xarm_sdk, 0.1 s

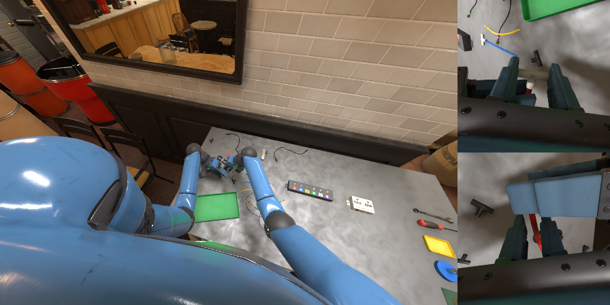R 506 208 91, -4 48 -87, -5 87 48, 22. L 462 214 89, 4 -65 -76, -5 76 -65, 41. Base. Camera 99 28 855, 55 23 -80, 38 -92 0
right.set_servo_cartesian([506.1, 207.8, 91.1, 151.0, -0.5, -176.5])
right.set_gripper_position(197)
left.set_servo_cartesian([462.5, 213.8, 88.7, -139.3, 0.0, -176.2])
left.set_gripper_position(369)
base.move(0.0, 0.0, 0.0)

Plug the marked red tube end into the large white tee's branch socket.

right.set_servo_cartesian([511.1, 202.9, 98.8, 151.0, -0.5, -176.5])
left.set_gripper_position(277)
base.move(0.0, 0.2, 0.0)
